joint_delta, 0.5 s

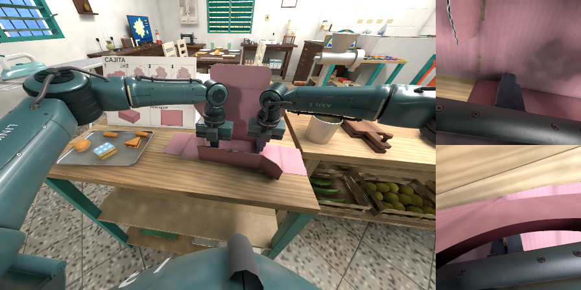R joints 103 23 -108 84 -84 75 -115, 540 -95 835, 15 -1 -99, -9 -100 0, 2. L joints 101 21 -103 84 107 -84 55, 481 67 841, -10 -1 -100, -10 -99 2, 0. Torso joints 254. Base. Camera 110 11 1192, 76 9 -64, 12 -99 0

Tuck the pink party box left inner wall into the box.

R484495491490493487496501 L473568532458509524400540 T499 B500500500
